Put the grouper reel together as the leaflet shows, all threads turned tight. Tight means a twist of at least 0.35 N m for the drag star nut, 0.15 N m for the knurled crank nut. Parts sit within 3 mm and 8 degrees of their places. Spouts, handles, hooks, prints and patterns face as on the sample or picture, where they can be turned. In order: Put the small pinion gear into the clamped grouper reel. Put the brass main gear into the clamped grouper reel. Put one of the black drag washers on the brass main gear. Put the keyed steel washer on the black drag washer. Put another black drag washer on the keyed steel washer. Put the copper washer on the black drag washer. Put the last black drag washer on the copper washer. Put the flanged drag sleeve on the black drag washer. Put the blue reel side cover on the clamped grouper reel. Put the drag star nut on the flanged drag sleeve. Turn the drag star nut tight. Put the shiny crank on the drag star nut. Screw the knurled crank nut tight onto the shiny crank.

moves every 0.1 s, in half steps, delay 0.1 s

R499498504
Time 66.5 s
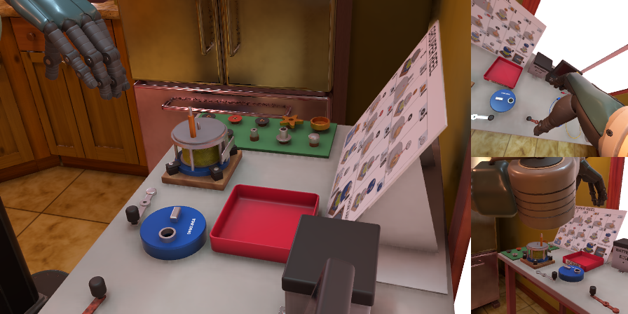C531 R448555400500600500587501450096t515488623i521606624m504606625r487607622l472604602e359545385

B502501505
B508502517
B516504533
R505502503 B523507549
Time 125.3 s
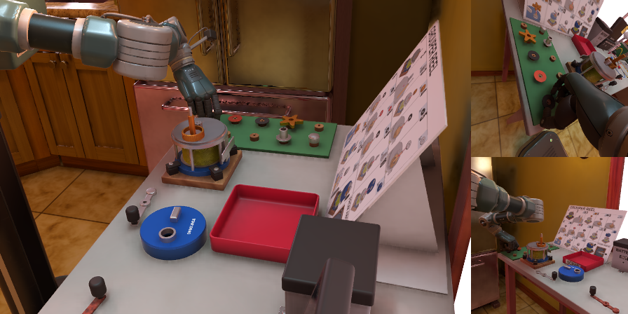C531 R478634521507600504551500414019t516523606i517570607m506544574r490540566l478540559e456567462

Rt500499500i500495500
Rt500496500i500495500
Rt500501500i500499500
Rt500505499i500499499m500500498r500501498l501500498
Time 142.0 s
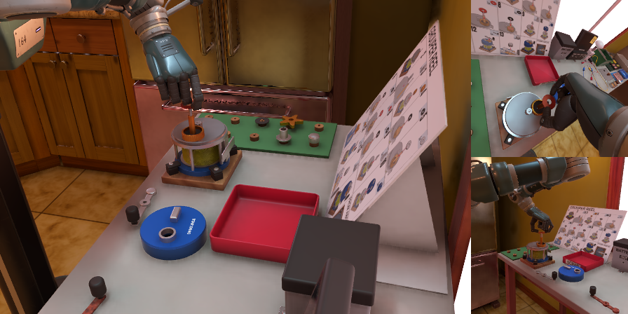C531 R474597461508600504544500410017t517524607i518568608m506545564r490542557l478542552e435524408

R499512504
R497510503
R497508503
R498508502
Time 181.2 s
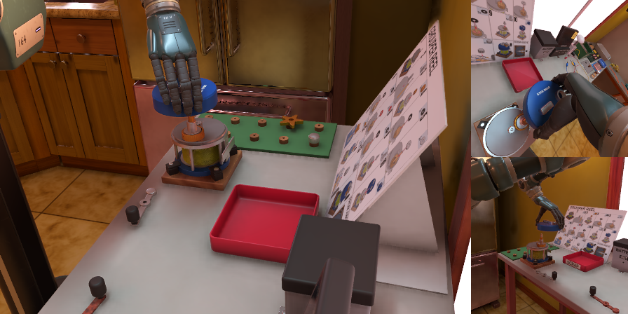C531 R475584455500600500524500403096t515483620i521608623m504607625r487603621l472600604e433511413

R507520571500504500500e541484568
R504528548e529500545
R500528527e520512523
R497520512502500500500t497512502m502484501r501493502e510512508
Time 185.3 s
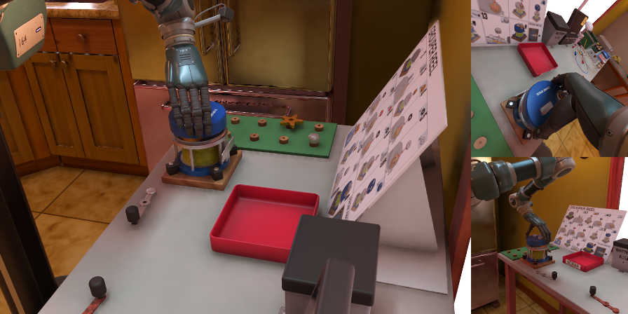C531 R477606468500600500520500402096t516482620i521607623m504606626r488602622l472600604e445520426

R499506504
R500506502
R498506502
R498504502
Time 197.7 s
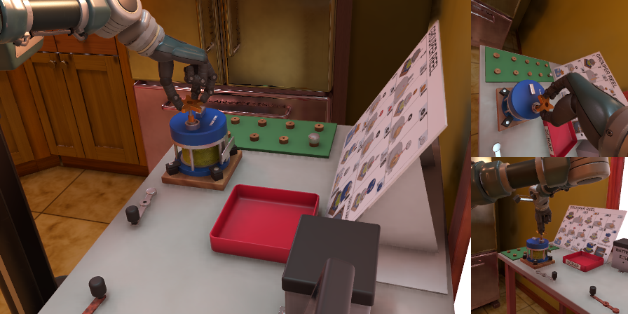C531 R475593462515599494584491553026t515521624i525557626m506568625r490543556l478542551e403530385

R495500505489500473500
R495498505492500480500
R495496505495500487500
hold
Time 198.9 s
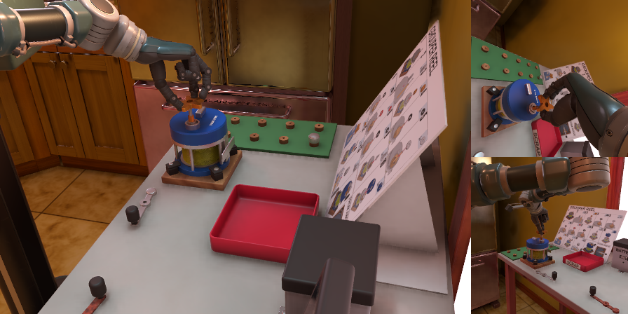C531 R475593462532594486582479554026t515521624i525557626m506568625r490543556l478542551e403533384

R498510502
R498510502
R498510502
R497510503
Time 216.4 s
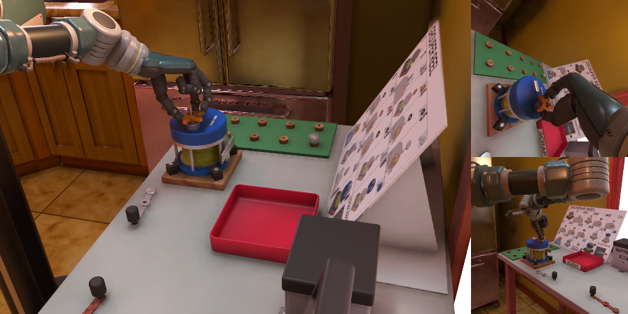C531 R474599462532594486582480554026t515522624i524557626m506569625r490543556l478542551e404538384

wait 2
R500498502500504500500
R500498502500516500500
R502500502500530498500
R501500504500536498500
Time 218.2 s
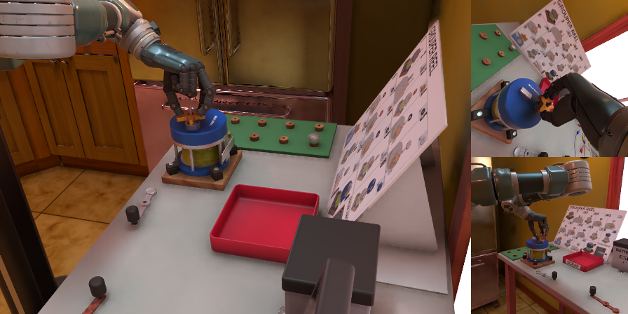C531 R475599462511594467595480475024t514521624i525556626m506566624r490543556l478542551e435536405

hold
R499500504502500500500t506512498i497490496m500498499
R500500502506500501500t502504500i499496499m500499500
R500500502509498504500t500499500i500501500m500501500
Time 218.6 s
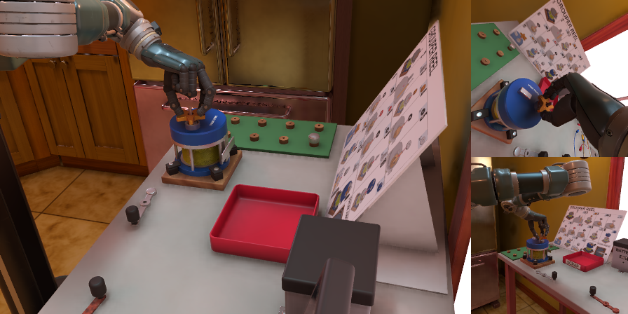C531 R475599462511594467595480475025t514521624i525556626m506566624r490543556l478542551e435536405

R500500502511498504500t500499500i500501500m500502500
R498502500517498506500t500498500i500502500m500503500
R498502498521498507500t501498500i500503500m500503501
R497504497525496509500t501495500i500508500m501508501r500499501l500499501
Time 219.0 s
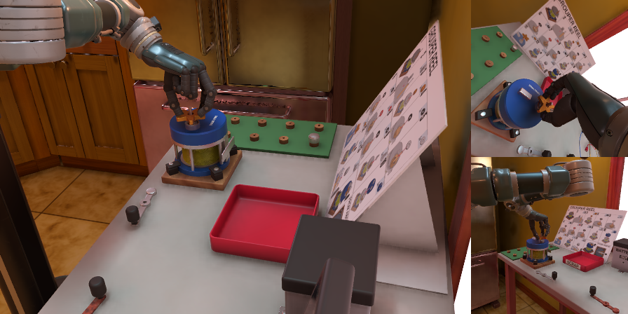C531 R475599461508597477596486474028t513519624i525558626m505567623r490543556l478542551e430537399

R497506495528496512500t501490500i501519499m501516502r500497503
R499508496526496512500t501491500i498523498m501520502r500498506l501498505
R501504496523496509500t501496500i498524497m501518501l501499504
R498500502513498505500t501501500i497511499m500503501r500500503l501499506
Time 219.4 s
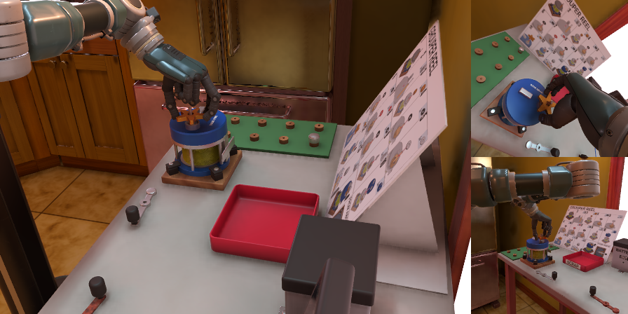C531 R475601461501600495597498475056t514510624i525579625m506584625r490540560l478540554e421539392

R496498501506500501500t500503500i499500501m500495500r500500502
Rt500503500i500494502m500492500r500500502l500499504
Rr500500502l500500502
R500500502t500496500i500502500m500503500r500500502
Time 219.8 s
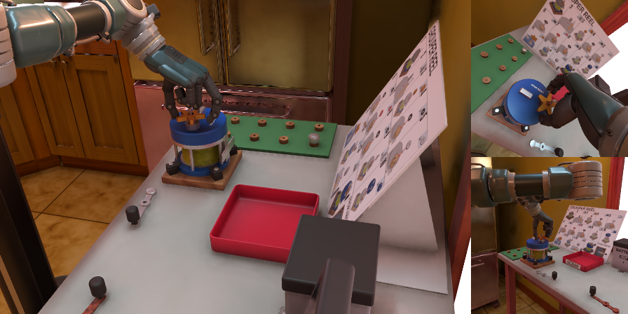C531 R475600461500600500597500476054t515513624i523582625m506581625r490540563l478539559e419539391

R513500499500496500500i500504500r500500502
R525500497500494500500r500500502
R520498500500492500500
R509496508498492500500
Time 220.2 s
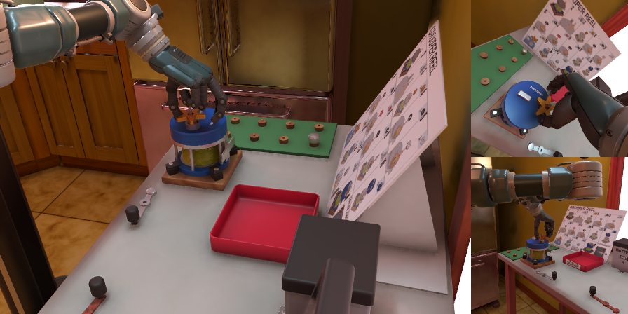C531 R478601460499600500598501478062t514508624i524585625m506585625r490540566l478539560e419539391

R503494515498492498500
R506496520500492498500t501503500
R513498523500492500500
R524498523500494500500t503504500
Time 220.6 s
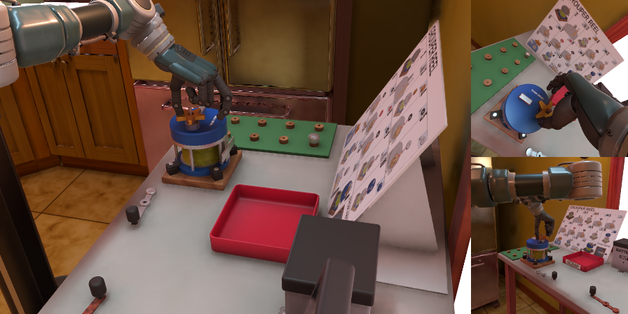C531 R479600463500600499599500485064t513506624i524585625m506585625r490540566l478539560e421539393

R531498517500494500500
R536498506500492500500t503506500
R532498493500492500500t502507501e497494497
R524498483500492500500
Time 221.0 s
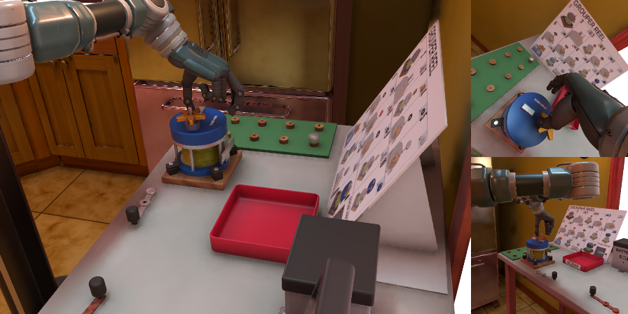C531 R486600465500600499600500490064t516506624i524585625m506585625r490540566l478539560e424539395

R516498475500492500500
R506500471500492500500t498504500
R494500470500492498500
R481500473500492498500t496500499
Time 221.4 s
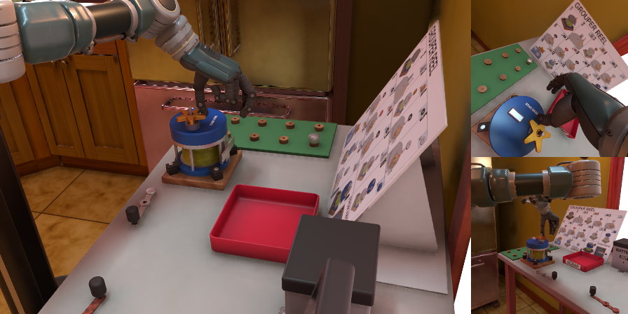C531 R489600460499600500600500496057t519513625i524585625m506585625r490540566l478539560e419539391

R472500480500492500500
R468500489500492500500t496496500
R465502503500492500500t496494500
R465502513498492500500t497493500
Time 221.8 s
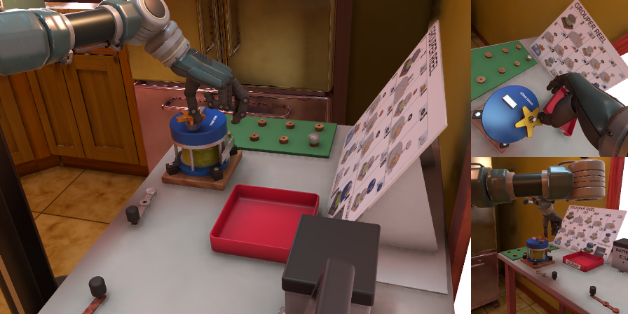C531 R484600456500600500600500501055t515515624i524585625m506585625r490540566l478539560e412540387

R468500524498492500500t499492500
R475500531500492500500t501493500
R486500538500492502500t502493500
R495498540500492500500t504495500
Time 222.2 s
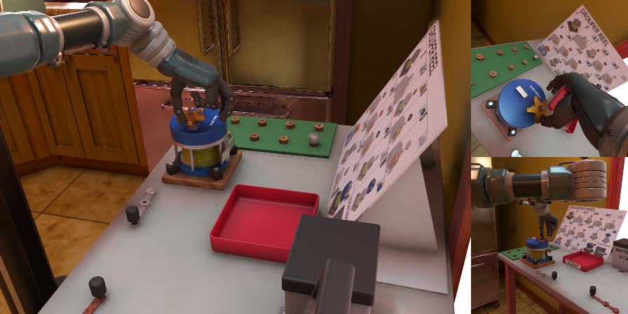C531 R479600460500600499600500507062t511508624i524585625m506585625r490540566l478539560e413540388

R508498541500492500500t505497500
R517500534500492500500t506500500
R527500524500494500500e525494516
R532498515500494500500t504504501e518490512
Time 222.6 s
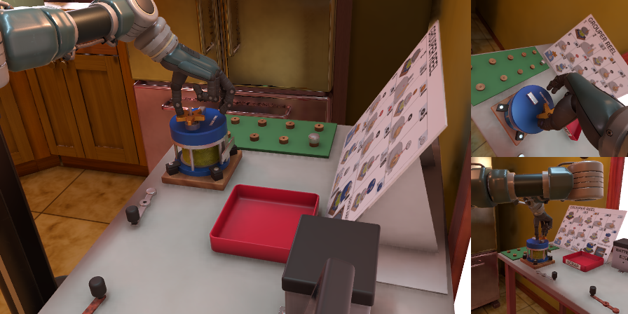C531 R481601467500600499599500513068t514502624i524585625m506585625r490540566l478539560e420539392

R532498503500492500500t503506501
R530498492500492498500t501507501
R525498481500492498500t500508500
R514500472500492500500t498507500
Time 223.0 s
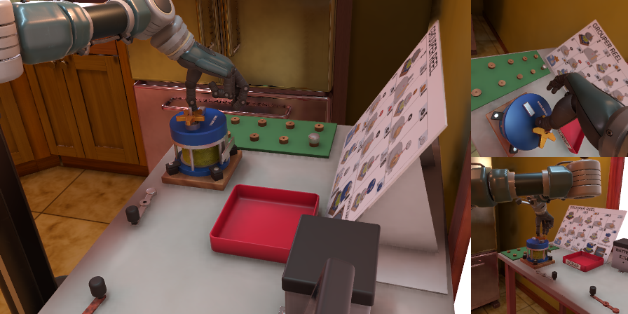C531 R488600467500600499598500519065t519505625i524585625m506585625r490540566l478539560e420538392

R503500468500492500500t497506500
R492500470500492500500t495503500
R481500473500492500500t495500500
R471500482500492500500t495497500
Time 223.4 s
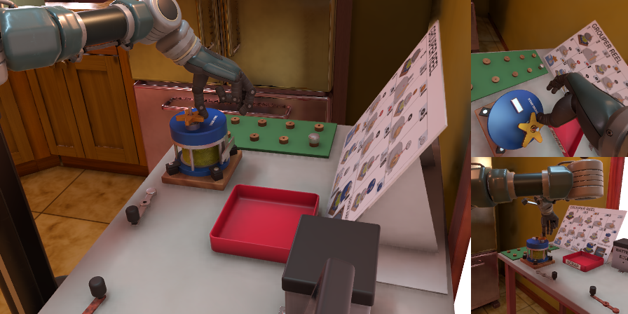C531 R488601461500600500597500525056t518514625i524585625m506585625r490540566l478539560e414539388

R465500490500492500500t496495500
R463500502500492500500t497494500
R464500515500492500500t499493499
R468500526498492500500t501493499
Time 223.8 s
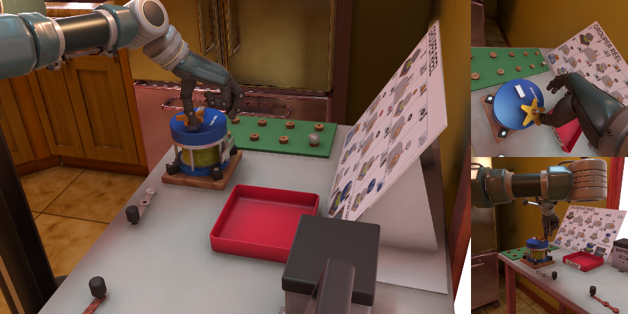C531 R482601459500600500595500530058t512512624i524585625m506585625r490540566l478539560e409540386

R476500534498492500500t502493500
R486498538500492500500t504495500
R498498538500494500500
R508500539500494500500t506500500
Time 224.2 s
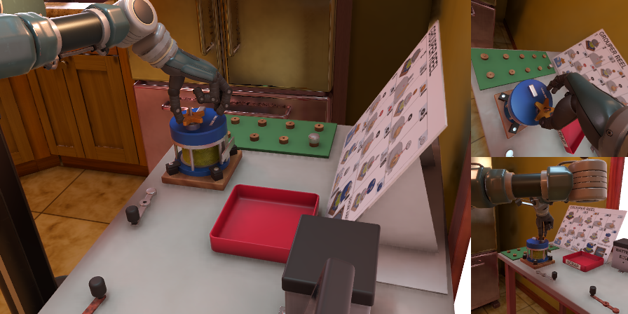C531 R478601465500600499593500536065t511505624i524585625m506585625r490540566l478539560e413540387

R518500532500492500500t506502501e531492519
R526500524500492500500t505503501
R530500513500492500500t503505501
R533500501500492500500t501507500
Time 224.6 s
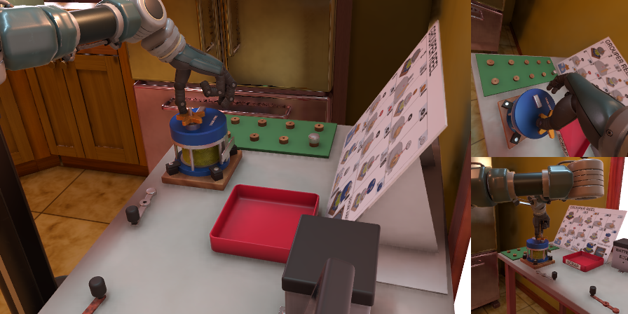C531 R482601471500600499591501541068t517502624i524585625m506585625r490540566l478539560e419539391

R529498488500494498500t500507500
R523498480500494498500t498507500
R512500474500492500500t497506500
R504498470500492500500t495503500
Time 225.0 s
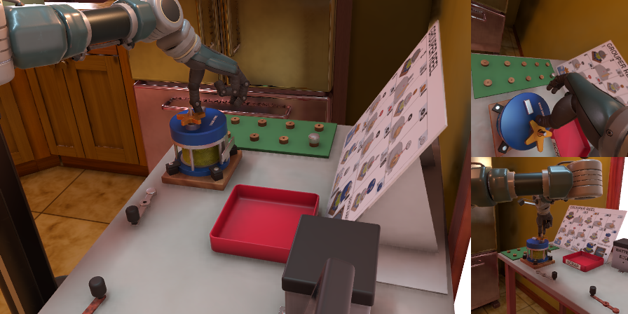C531 R488601468500600500589500546060t520510624i524585625m506585625r490540566l478539560e418539390

R500490480500492500500t494500500
R498482491500492500500t494498500
R488484489500492500500t496496500
R476492478500492500500t498496500
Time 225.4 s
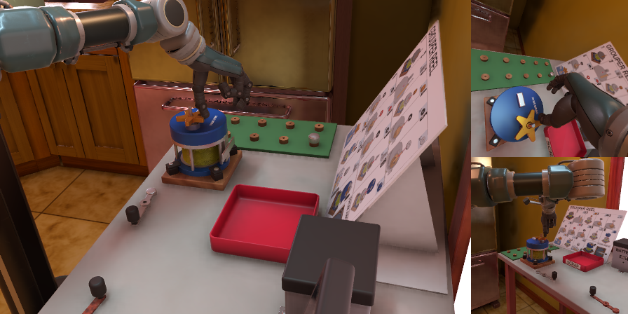C531 R488599464500600500586500551058t514512624i524585625m506585625r490540566l478539560e414538388

R461500479498492500500t500495500
R453500492500492500500
R446500505t502498500
R446500513500498500500
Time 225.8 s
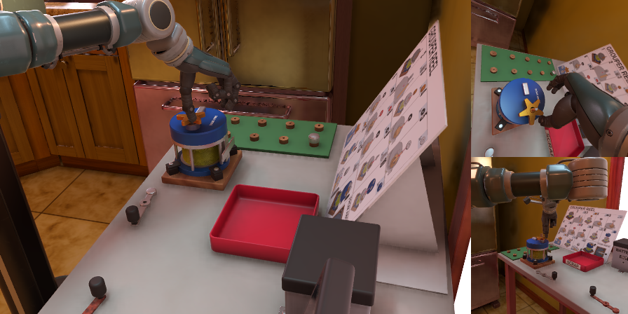C531 R480598460500600500583500555062t513508624i524585625m506585625r490540566l478539560e406540384

R463500510
hold
hold
hold
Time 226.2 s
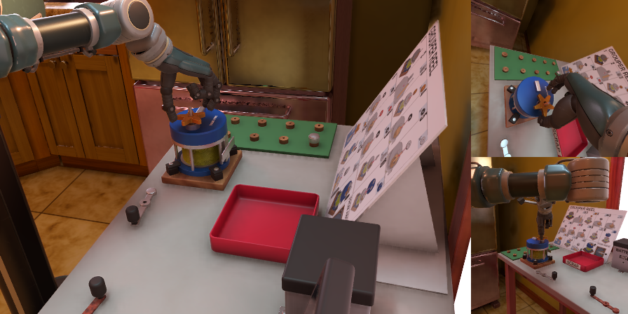C531 R474598462500600500583500556062t515508624i524585625m506585625r490540566l478539560e404540383

R495506505500506500500t500503500i500497500m500497500
R490514506500510500500t500505500i500495500m500495500e502498502
R493516505t500505500i500495500
R497510503t500505500i500495500m500495500
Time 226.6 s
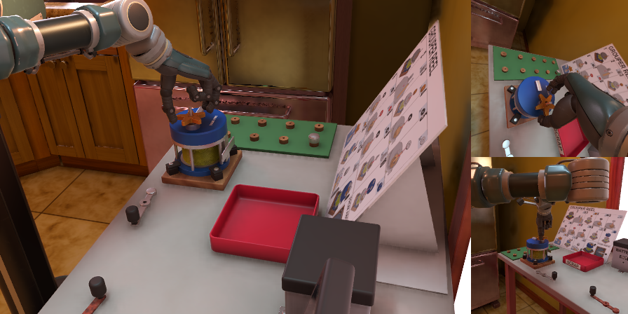C531 R473600462500600500585500552055t515511624i524582625m506582625r490540566l478539560e405540384

R498506502t500504500i500495500m500495500
Rt500504500i500495500m500501500
Rt500504500i500495500m500501500
Rt500504500i500495500
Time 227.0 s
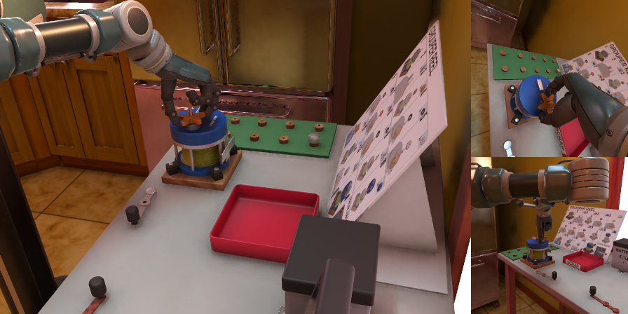C531 R474601462500600500585500552047t515516624i523576625m506581625r490540566l478539560e405540384

Rt500504500i500495500
Rt500504500i500495500
Rt500504500i500495500
Rt500504500i500495500
